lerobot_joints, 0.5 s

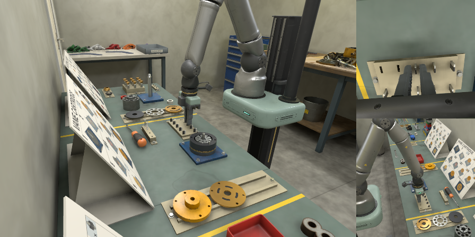R joints -3 27 2 135 -4 18 10, 390 33 34, 0 0 -100, 2 100 0, 13. Torso joints 516. Base. Camera 816 794 447, -40 -81 -42, -90 44 2
{"j1.pos": -3.3, "j2.pos": 26.8, "j3.pos": 2.5, "j4.pos": 135.3, "j5.pos": -4.0, "j6.pos": 17.9, "j7.pos": 10.3, "grip.pos": 12, "t1.pos": 515.9, "forward.pos": 0.0, "left.pos": 0.0, "turn_left.pos": 0.0}

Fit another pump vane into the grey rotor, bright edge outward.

{"j1.pos": -3.3, "j2.pos": 26.8, "j3.pos": 2.5, "j4.pos": 135.3, "j5.pos": -4.0, "j6.pos": 17.9, "j7.pos": 10.3, "grip.pos": 0, "t1.pos": 515.9, "forward.pos": 0.0, "left.pos": 0.0, "turn_left.pos": 0.0}
